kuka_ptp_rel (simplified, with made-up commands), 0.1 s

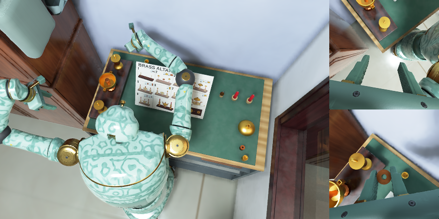R joints 121 16 -90 66 -111 81 -6, 716 -41 254, 42 30 -86, 57 -82 -1, 25. L joints 143 73 -65 115 -111 157 -71, 342 311 410, 13 -29 -95, -92 -39 -1, 58. Torso joints 168. Base. Camera -115 -197 1444, 35 0 -94, -6 -100 -2

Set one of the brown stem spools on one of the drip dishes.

R: PTP_REL {A1 -0.38, A2 -3.82, A3 -0.72, A4 -2.51, A5 -1.38, A6 -0.39, A7 3.11}
R: GRIP(1.1)
